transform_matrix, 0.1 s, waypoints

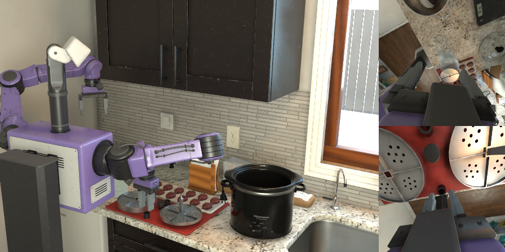R 314 -176 973, 0 0 -100, -14 -99 0, 35. L 480 203 1276, 0 0 -100, 77 -64 0, 94. Base. Camera -1099 -1089 1780, 86 44 -27, 46 -89 1
right matrix: 0.990 -0.140 -0.001 0.314 -0.140 -0.990 0.002 -0.176 -0.002 -0.002 -1.000 0.973; gripper: 0.035
left matrix: 0.642 0.766 -0.002 0.480 0.766 -0.642 0.002 0.203 0.001 -0.002 -1.000 1.276; gripper: 0.094
base: 0.000 0.000 0.000

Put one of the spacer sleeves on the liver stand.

right matrix: 0.991 -0.133 0.000 0.314 -0.133 -0.991 -0.005 -0.177 0.000 0.005 -1.000 0.970
left matrix: 0.643 0.766 -0.002 0.481 0.766 -0.643 0.002 0.203 0.001 -0.003 -1.000 1.277
